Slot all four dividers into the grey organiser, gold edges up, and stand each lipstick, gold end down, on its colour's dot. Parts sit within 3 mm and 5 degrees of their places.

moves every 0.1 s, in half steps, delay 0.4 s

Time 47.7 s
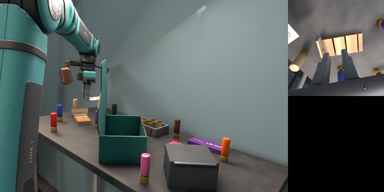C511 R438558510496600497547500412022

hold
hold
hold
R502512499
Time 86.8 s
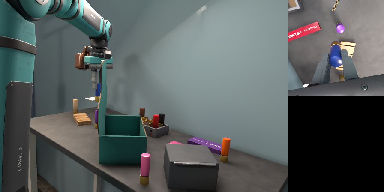C511 R460540491499600500432499427021

R639498475
R637500476
R634502475
R622508478
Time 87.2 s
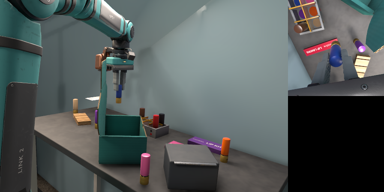C511 R482540488499600500432499427021

R605512480
R577516484
R550516490
R526510494
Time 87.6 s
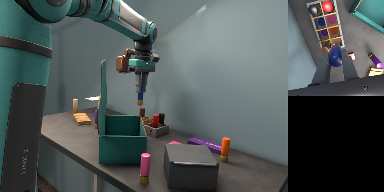C511 R504540485499600500432499427021

hold
hold
hold
R500512496
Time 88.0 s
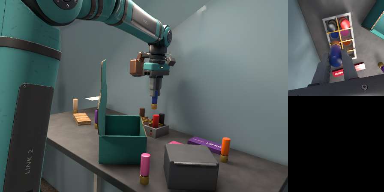C511 R517543483499600500432499427021

R499530494
R499554494
R498572496
R499576498
R499572498
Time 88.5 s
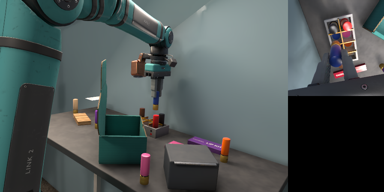C511 R517544483500600500432500427021

R499560498
R499546498
R499534498
R499520498
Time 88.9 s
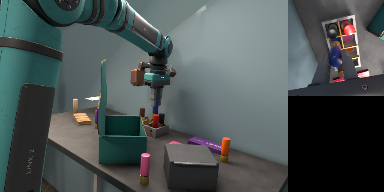C511 R517555482500600500432499427021

R499510498
hold
hold
hold
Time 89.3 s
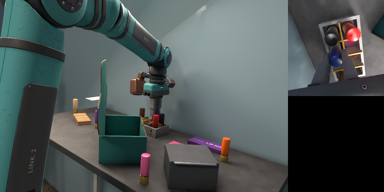C511 R517564482500600500432500427021

hold
R499500498502500499511
hold
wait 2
R501488497
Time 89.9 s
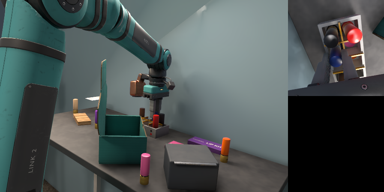C511 R517565482500600500432499427021

R501472497
R497456497500502500500
R490444498
R470442501497508499500
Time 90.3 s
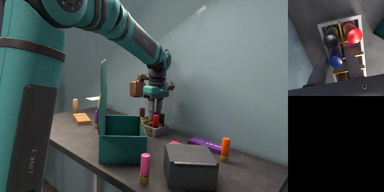C511 R517565482500600500432500427032

R443446506497514497500
R415458511494520496510
R391468513493526494500
R378478517493530494500
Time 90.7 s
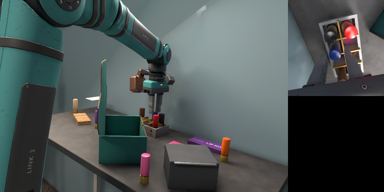C511 R517559482500600500431500428032

R371486520492532493500
R371490522490534493500
R371490522489536494500
R373494512489536494500
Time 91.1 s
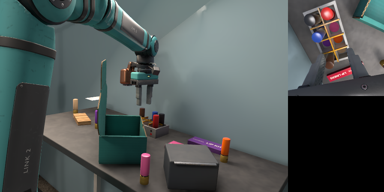C511 R503552484502600497423500436042

R378502495489534494500
R391512478489528496500
R405522467490524498500
R426524468493518499500
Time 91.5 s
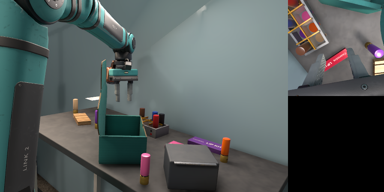C511 R482551488505599490412500452042

R448524473496512500500
R469514481497508499500
R486508489498504501500
hold
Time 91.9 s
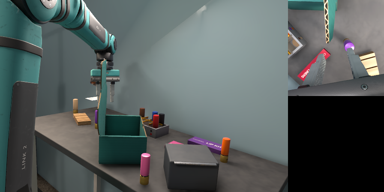C511 R464553485506598483406500467042

hold
hold
hold
R499512498
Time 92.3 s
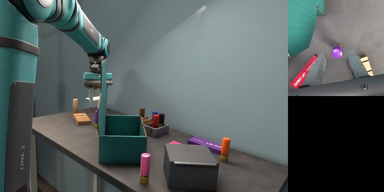C511 R459556482506598481404500471042

R499528498
R499544498
R499550498
R498542496
R499530498
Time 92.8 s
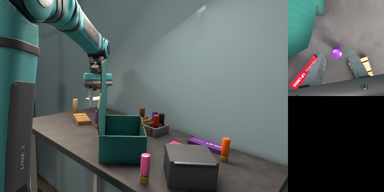C511 R459557482505598481404500471042

R500516496
hold
hold
R499498498500500500475
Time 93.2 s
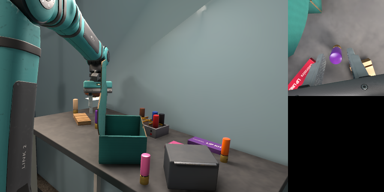C511 R459565482505598481404500471042

hold
hold
hold
hold
